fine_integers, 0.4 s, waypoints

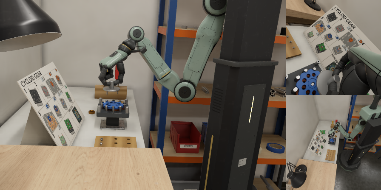R 285 385 178, 1 0 -100, 1 100 0, 6, tips 22 38 128, 24 71 131, 8 54 76, -14 51 67. Base. Camera -864 949 487, 81 -52 -26, -52 -85 7
28472,38457,17848,154,31320,3,573,2207,3763,12834,2430,7116,13061,808,5376,7591,-1366,5091,6738,0,0,0

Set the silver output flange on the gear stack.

25792,38539,14920,-473,31388,-38,0,2269,4420,12597,2556,6431,12674,809,5327,7622,-1364,5095,6731,-1,-1,4
